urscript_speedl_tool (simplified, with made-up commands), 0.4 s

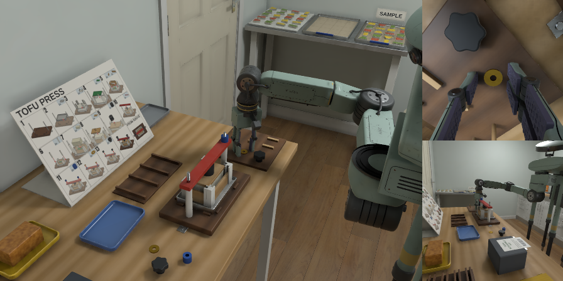R 120 774 1169, 0 100 0, -94 0 -33, 40. Base. Camera 802, 1 54 84, 100 -1 0

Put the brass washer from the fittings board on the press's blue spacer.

speedl(in_tool([0.000, 0.000, 0.001, 0.00, 0.00, 0.00]), a=5)
rq_move(190)
set_base([0.000, 0.000, 0.000])
